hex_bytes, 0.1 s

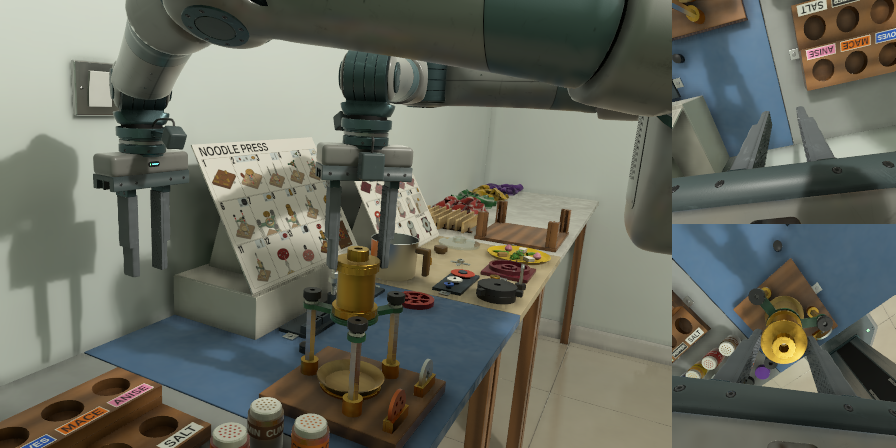R 44 227 778, 0 100 0, 97 0 23, 65. L -270 255 791, 0 100 0, -56 0 -83, 38. Base. Camera 449, 1 22 98, 100 -5 0

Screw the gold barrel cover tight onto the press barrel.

800800800800801AA0A51800800800800800800B43800800800
